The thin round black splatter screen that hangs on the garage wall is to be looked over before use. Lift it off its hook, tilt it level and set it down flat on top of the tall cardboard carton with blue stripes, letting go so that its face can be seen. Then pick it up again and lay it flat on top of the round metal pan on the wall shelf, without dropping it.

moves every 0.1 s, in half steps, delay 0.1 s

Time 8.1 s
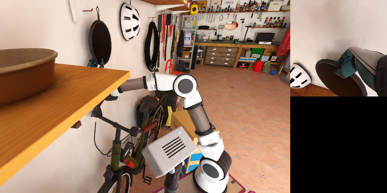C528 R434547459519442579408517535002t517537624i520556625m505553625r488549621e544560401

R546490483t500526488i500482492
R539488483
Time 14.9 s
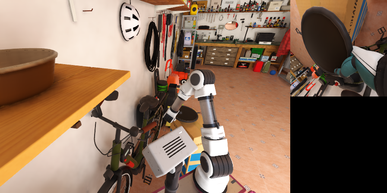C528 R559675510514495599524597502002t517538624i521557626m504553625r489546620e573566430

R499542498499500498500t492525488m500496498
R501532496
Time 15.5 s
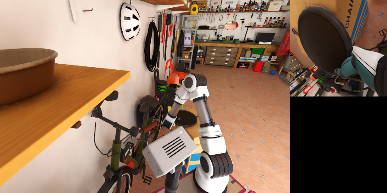C528 R558688510514495599525597501002t515538624i521557626m504553625r489546620e570575441

R499500498
hold
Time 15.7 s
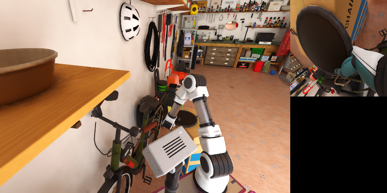C528 R559689510514495599525597501002t515538624i521557626m505554625r489546620e570576441

hold
hold
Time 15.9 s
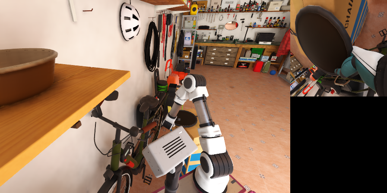C528 R559689510514495599525597501002t515538624i521557626m505554625r489546620e570576442

Rt496513495i499489496m500497499
Rt500499500i500499500m500499500
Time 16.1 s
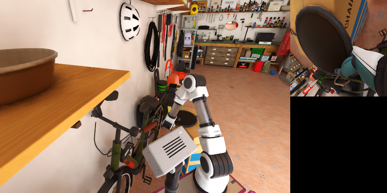C528 R559689510514495599525597501002t515538624i521557626m505554625r489546620e570576442

Rt500498500i500502500m500502500r500502500
Rt500496500i500504500m500504500r500505500
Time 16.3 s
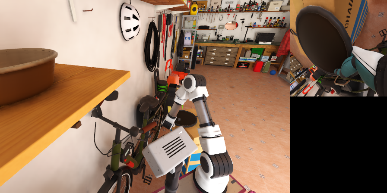C528 R559689510514495599525597501005t516536624i521558626m505554625r489546620e570576442

Rt499491500i500511500m500511500r500519502
Rt499489500i500512499m500513500r500515501
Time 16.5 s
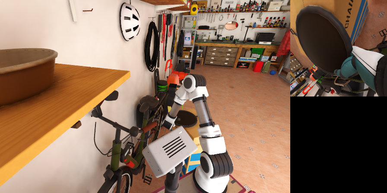C528 R559689510514495599525597501010t515534624i521560626m505557625r489550620e570576442

Rt500492500i500507499
Rt500497500i500501499r499507500
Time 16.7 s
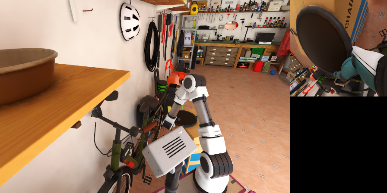C528 R559689510514495599526597501026t515527624i521569625m505566625r489562621e569576442

Ri500499500m499501500r499506501
hold
